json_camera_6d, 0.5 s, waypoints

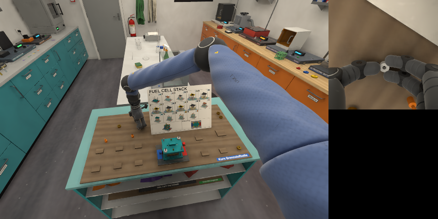R -179 113 988, 1 74 68, 57 56 -61, 6, tips 0 -17 158, 15 12 160, -15 12 160. Base. Head -4 42. Camera 759, 0 -74 -67
{"arm": {"position": [-0.179, 0.113, 0.988], "rotation": [0.824, -0.388, 0.413, 0.566, 0.556, -0.608], "gripper": 0.006, "thumb": [0.000, -0.017, 0.158], "index": [0.015, 0.012, 0.160], "middle": [-0.015, 0.012, 0.160]}, "base": [0.000, 0.000, 0.000], "head": [-0.063, 0.733]}

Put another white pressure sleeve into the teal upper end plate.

{"arm": {"position": [-0.186, 0.096, 0.981], "rotation": [0.839, -0.375, 0.395, 0.545, 0.571, -0.615], "gripper": 0.004, "thumb": [0.000, -0.015, 0.157], "index": [0.015, 0.011, 0.159], "middle": [-0.015, 0.011, 0.160]}, "base": [0.000, 0.000, 0.000], "head": [-0.066, 0.733]}
